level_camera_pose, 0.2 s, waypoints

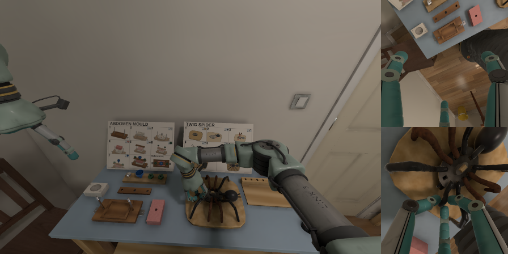R 33 558 349, 26 97 -1, 24 -8 -97, 14, tips 0 -17 147, 13 8 147, -12 7 146. L -394 233 256, 0 100 0, 100 0 -1, 142, tips 0 82 147, 71 -41 147, -71 -41 147. Base. Camera 629, 0 50 87, 100 0 0
R508640337526597499524492403014t500500500i500500500m500500500 L402558314500600500600500499142t500500500i500500500m500500500 B500500500

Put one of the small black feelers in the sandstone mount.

R508640337526597499524492403026t500493500i507504500m493504500 L401558314500600500600500499142 B501501500
